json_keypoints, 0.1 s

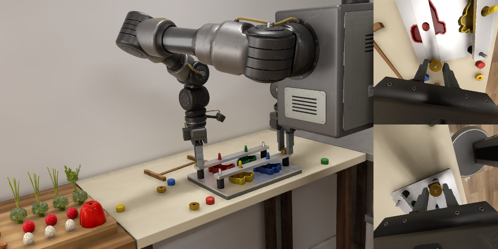R 371 -92 916, 0 0 -100, -99 17 0, 36. L 478 186 916, 0 -1 -100, -90 43 0, 36. Base. Camera -558 850 1347, 83 -50 -24, -53 -84 -8
{"right": {"points": [371.4, -91.8, 1035.5, 398.6, -96.2, 915.5, 343.5, -87.0, 915.6]}, "left": {"points": [478.8, 186.6, 1035.7, 453.1, 198.1, 915.8, 503.5, 173.8, 915.7]}, "base": [0.0, 0.0, 0.000]}

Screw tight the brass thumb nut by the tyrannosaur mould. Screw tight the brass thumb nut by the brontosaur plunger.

{"right": {"points": [371.4, -91.7, 1036.4, 397.3, -82.3, 916.4, 344.7, -100.9, 916.5]}, "left": {"points": [478.6, 186.8, 1035.5, 450.5, 184.5, 915.6, 506.3, 187.6, 915.5]}}
